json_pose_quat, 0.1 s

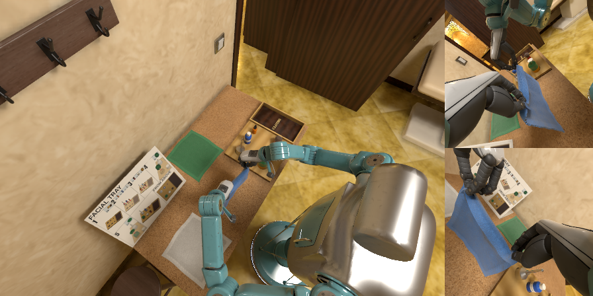R 473 -85 259, -1 0 -100, 98 21 -1, 0, tips 13 41 123, 22 54 125, 7 58 126. L 474 90 273, 0 0 -100, -19 98 0, 0, tips 14 -46 122, 21 -56 126, 2 -53 124. Base. Camera 345 328 1223, 25 -39 -89, -83 -56 1
{"right": {"position": [0.473, -0.085, 0.259], "rotation": [0.001, -0.627, -0.779, 0.003], "gripper": 0.000, "thumb": [0.013, 0.041, 0.123], "index": [0.022, 0.054, 0.125], "middle": [0.007, 0.058, 0.126]}, "left": {"position": [0.474, 0.090, 0.273], "rotation": [0.000, -0.094, 0.996, -0.001], "gripper": 0.000, "thumb": [0.014, -0.046, 0.122], "index": [0.021, -0.056, 0.126], "middle": [0.002, -0.053, 0.124]}, "base": [0.000, 0.000, 0.000]}

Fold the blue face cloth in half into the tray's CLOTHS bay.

{"right": {"position": [0.498, -0.082, 0.259], "rotation": [0.000, -0.627, -0.779, 0.002], "thumb": [0.020, 0.075, 0.104], "index": [0.019, 0.032, 0.113], "middle": [0.005, 0.043, 0.118]}, "left": {"position": [0.498, 0.093, 0.273], "rotation": [0.001, -0.094, 0.996, -0.001], "thumb": [0.020, -0.076, 0.104], "index": [0.019, -0.030, 0.112], "middle": [0.004, -0.042, 0.118]}}
